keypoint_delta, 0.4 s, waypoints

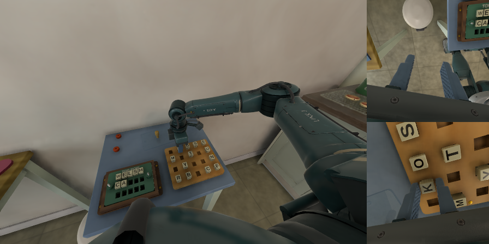R -18 464 356, 0 100 -1, 26 -1 -97, 27. L -411 219 117, -1 100 0, 100 1 -3, 44. Base. Camera 502, 0 65 76, 100 0 0

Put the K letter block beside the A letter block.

R500497500502501490497501512 L500500499501500502501501501 B500500500
